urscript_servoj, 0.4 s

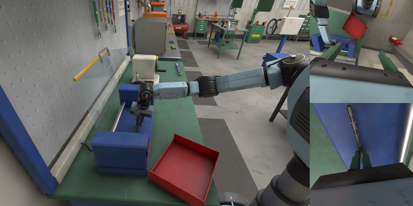R joints 59 22 -44 44 -134 79 -80, 630 -311 91, 19 0 -98, 98 0 19, 9. L joints 150 -6 -113 44 -28 115 -128, 357 -18 670, 0 0 -100, 0 100 0, 110. Torso joints 379. Camera 519 354 673, 3 -83 -55, -100 -6 2
servoj([1.0323, 0.3872, -0.7765, 0.7671, -2.3471, 1.3751, -1.3886]) # right
rq_move(234) # right
servoj([2.6250, -0.1070, -1.9731, 0.7710, -0.4801, 2.0089, -2.2314]) # left
rq_move(0) # left
set_torso([0.379])

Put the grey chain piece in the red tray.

servoj([1.0009, 0.5048, -0.7200, 1.0981, -2.3320, 1.5871, -1.2657]) # right
rq_move(255) # right
servoj([2.6258, -0.1042, -1.9730, 0.7770, -0.4800, 2.0059, -2.2301]) # left
